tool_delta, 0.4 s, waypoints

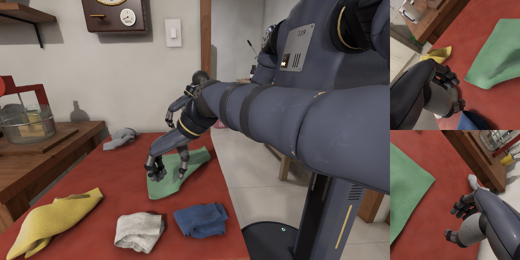R -79 257 750, -2 100 8, -97 0 -24, 32, tips 15 24 124, 21 71 126, 4 71 125, -12 71 121, -28 73 110. L -67 259 387, 0 100 0, 97 0 -25, 31, tips 15 -24 124, 21 -70 125, 4 -70 125, -12 -71 122, -28 -73 109. Base. Camera 1161, -1 35 94, 100 3 0

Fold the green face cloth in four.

R538551508499503488498t500500500i500499500m500499500r500499500l500499500 L508469510500500487499t500498499i500500500m500500500r500501500l500501500 B500500500
